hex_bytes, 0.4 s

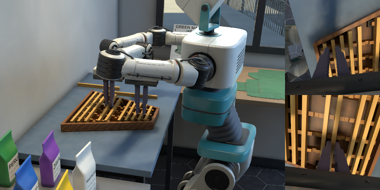R -130 717 1597, 0 100 0, -98 0 21, 10. L 11 693 1488, 0 100 0, -98 0 21, 16. Base. Camera 1617, 1 39 92, 100 -2 0

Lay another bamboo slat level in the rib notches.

7FB8028507FF865803FFF800800800800800800E03800800800
